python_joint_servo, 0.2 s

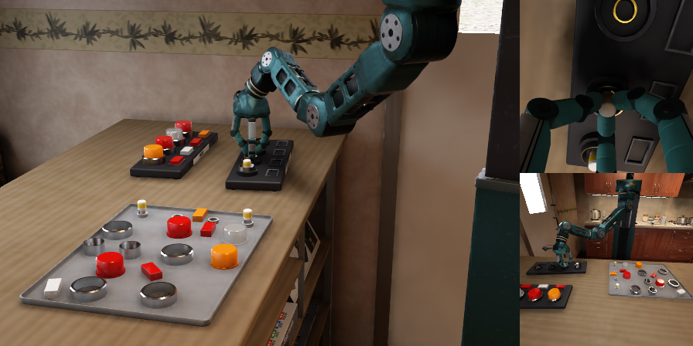R joints 36 47 66 24 -79 145, 579 -309 899, 2 -1 -100, -100 -3 -2, 10, tips 0 -12 151, 13 7 150, -11 6 151. Torso joints 626. Base. Camera -273 1183 1405, 46 -83 -31, -88 -48 -1
arm.servo_j([0.629, 0.827, 1.146, 0.414, -1.386, 2.529])
arm.gripper.move(0.010)
arm.move_thumb(0.000, -0.012, 0.151)
arm.move_index(0.013, 0.007, 0.150)
arm.move_middle(-0.011, 0.006, 0.151)
torso.move(0.626)
base.move(0.000, 0.000, 0.000)

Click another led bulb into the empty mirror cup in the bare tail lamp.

arm.servo_j([0.629, 0.834, 1.144, 0.411, -1.405, 2.536])
arm.gripper.move(0.046)
arm.move_thumb(0.000, 0.024, 0.122)
arm.move_index(-0.030, -0.017, 0.105)
arm.move_middle(0.032, -0.019, 0.104)
torso.move(0.625)
